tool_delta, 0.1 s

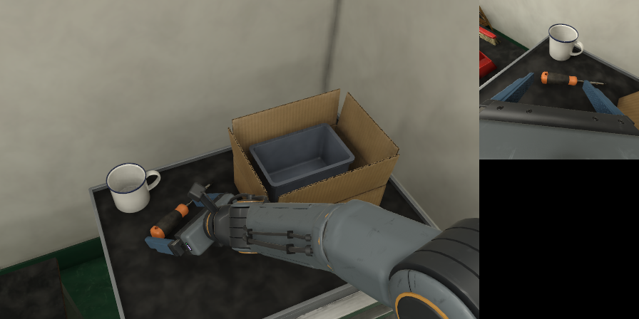R -149 820 580, -58 64 50, 65 0 76, 128. Camera 858, -1 73 68, 100 2 0

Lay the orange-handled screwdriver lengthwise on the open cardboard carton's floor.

R500501514500500499500
